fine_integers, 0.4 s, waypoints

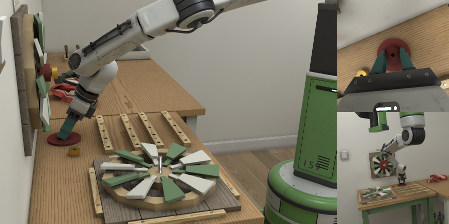R 797 -490 26, 35 -36 -86, -73 -69 0, 39. Base. Camera 1448 435 483, -73 -60 -33, -64 77 2
79693,-48976,2612,26186,-11269,7080,3857,0,0,0

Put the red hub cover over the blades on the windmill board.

79704,-48865,3241,26191,-11250,7074,1023,1,-2,-4
